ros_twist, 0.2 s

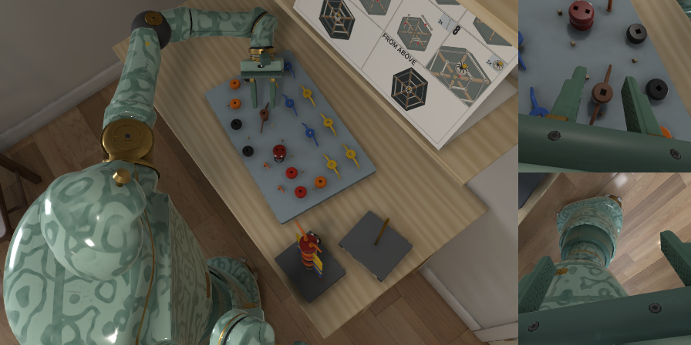R 282 -159 293, 0 0 -100, 0 -100 0, 110. L 337 477 93, -11 -70 -70, -99 17 -2, 38. Base. Camera 380 -198 1187, -6 40 -92, 99 -10 -11

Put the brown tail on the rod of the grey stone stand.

right_twist: {linear: {x: 0.000, y: 0.000, z: 0.000}, angular: {x: 0.00, y: 0.00, z: 0.00}}
right_gripper: {position: 0.110}
left_twist: {linear: {x: -0.009, y: 0.000, z: -0.027}, angular: {x: 0.00, y: 0.00, z: 0.00}}
left_gripper: {position: 0.038}
cmd_vel: {linear: {x: 0.000, y: 0.000}, angular: {z: 0.00}}
